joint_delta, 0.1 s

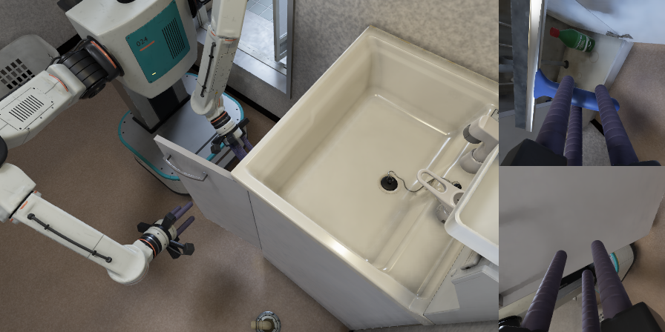R joints 139 55 3 99 23 -82 123, 484 -316 580, -21 80 -56, 76 -23 -61, 42. L joints 129 -15 40 128 26 70 83, 495 -43 508, 73 -7 -67, -60 -53 -60, 37. Torso joints 371. Camera 907 -392 1507, -36 29 -89, 75 65 -9

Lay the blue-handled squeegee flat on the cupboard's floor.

R509499497502503495506500 L509505505504507497496491 T474
